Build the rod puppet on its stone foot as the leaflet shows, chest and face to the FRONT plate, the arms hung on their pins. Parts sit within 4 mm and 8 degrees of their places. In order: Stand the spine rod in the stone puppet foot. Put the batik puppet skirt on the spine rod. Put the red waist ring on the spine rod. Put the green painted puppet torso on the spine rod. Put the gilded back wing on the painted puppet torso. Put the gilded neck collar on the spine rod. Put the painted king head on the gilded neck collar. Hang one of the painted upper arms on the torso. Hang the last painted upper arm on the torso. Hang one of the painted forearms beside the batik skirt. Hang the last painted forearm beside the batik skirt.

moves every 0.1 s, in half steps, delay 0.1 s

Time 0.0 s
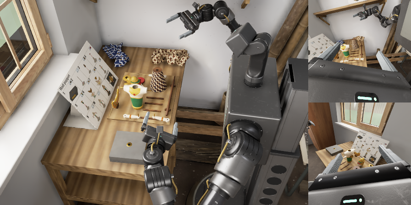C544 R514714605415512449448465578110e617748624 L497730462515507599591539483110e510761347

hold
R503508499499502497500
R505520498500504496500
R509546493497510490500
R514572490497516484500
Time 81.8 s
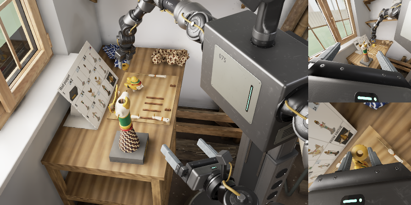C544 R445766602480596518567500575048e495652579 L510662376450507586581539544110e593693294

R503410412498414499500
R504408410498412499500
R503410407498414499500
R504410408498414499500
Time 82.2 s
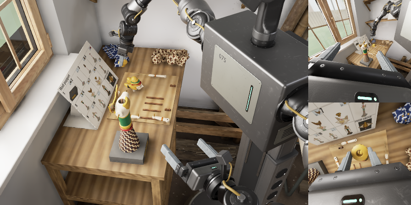C544 R446745583474597502508500600048e508634583 L510662376450507586581539544110e593693294

R507408407498414499500
R506408408498414499500e527456497
R507408407498414499500e519460494
R507410407498414499500e509466493
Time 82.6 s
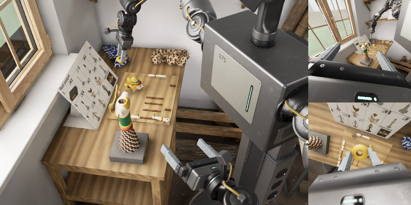C544 R447729567476596489458500591048e513626583 L510662376450507586581539544110e593693294

R508410409499414497500e499468491
R509412407499414497500
R510424404499414497500
R510438397498414499500
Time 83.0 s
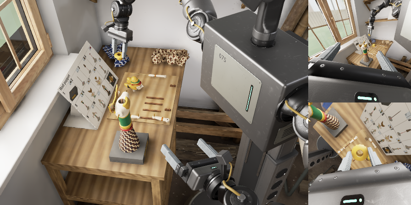C544 R449711549486597478415500553048e514619581 L510662376450507586581539544110e593693294

R512458387498414499500
R513476385498416499500
R510490399499430497500
R507496419499444497500
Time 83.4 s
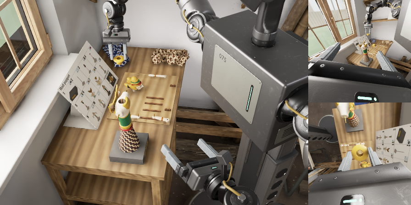C544 R452704526502597474400500493048e501622577 L510662375450507586581539544110e593693294

R507496430498452499500
R510496433498454499500e448496472
R509494429500452500500e445452452
R507494424500448500500
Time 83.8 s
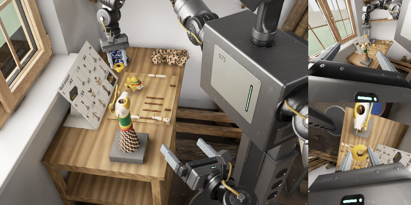C544 R453703514510597476406501465048e492625574 L510662376450507586581539544110e593693294

R505492417500444500500
R506492402497434501500
R508494392497426501500
R510506397498430499500
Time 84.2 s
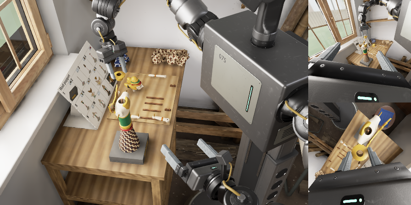C544 R455702497518597482429501430048e480610558 L510662376450507586581539544110e593693294

R508518415498442499500
R505532442498462499500
R501540468497478501500
R499536491
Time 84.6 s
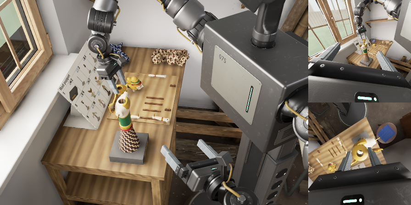C544 R457707482524596490458501409048e467603537 L510662375450507586581539544110e593693294

R500524500497498501500
R499512502
hold
hold
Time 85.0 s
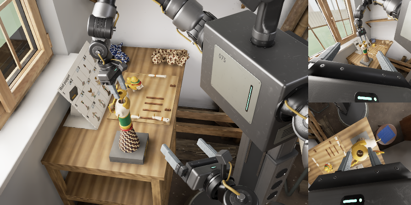C544 R457711481524596489460500408048e464606534 L510662376450507586581539544110e593693294

hold
hold
R500500500502500501500
R502502501
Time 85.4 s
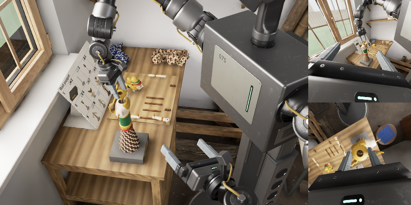C544 R457711481524596489460500409048e464606534 L510662375450507586581539544110e593693294

R503504499
R503508499502500501500
R500514500
R500520500
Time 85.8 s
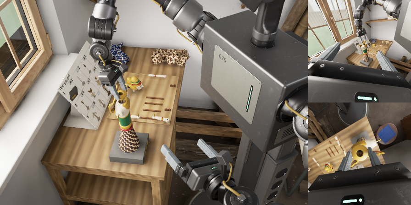C544 R457712481524597491460501409048e463606533 L510662375450507586581539544110e593693294

R500526500
R500526500
R500526500
R500522500
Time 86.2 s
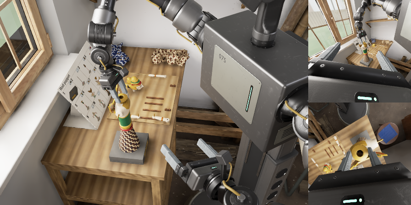C544 R457718481524597491460501409048e460609531 L510662376450507586581539544110e593693294

R500518500
R500512500
hold
R500502500
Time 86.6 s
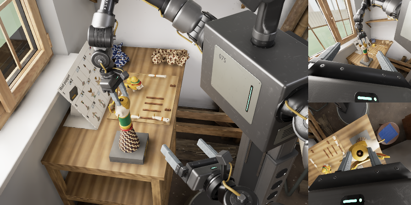C544 R457721481523597491460501409048e459611531 L510662376450507586581539544110e593693294

hold
hold
R502500501500498500519
hold
R500500500500500500500
